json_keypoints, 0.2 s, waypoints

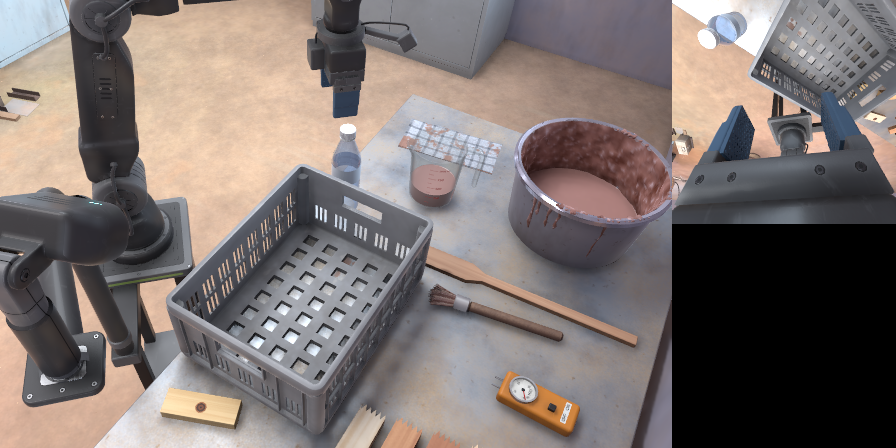R 374 -32 404, 0 -1 -100, 0 -100 1, 74. Camera 176 -787 955, 17 65 -74, 97 -23 2
{"arm": {"points": [374.8, -31.0, 523.6, 374.5, 15.3, 403.4, 374.4, -78.7, 403.9]}}

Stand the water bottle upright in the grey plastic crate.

{"arm": {"points": [392.1, 11.1, 498.6, 392.7, 54.7, 378.7, 392.6, -32.4, 378.6]}}
